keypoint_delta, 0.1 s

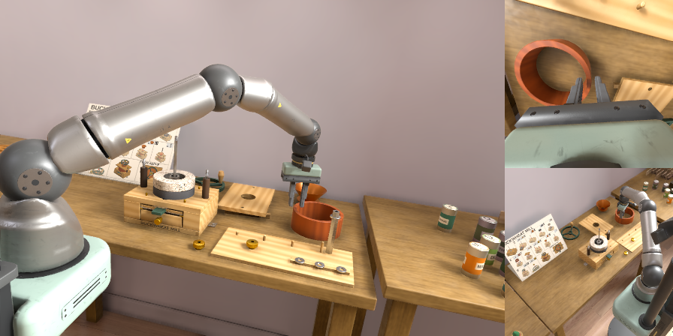R 179 413 1022, 0 100 0, -100 0 -6, 23. Base. Camera 499, 3 30 95, 99 -10 0

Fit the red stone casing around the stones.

R500506501
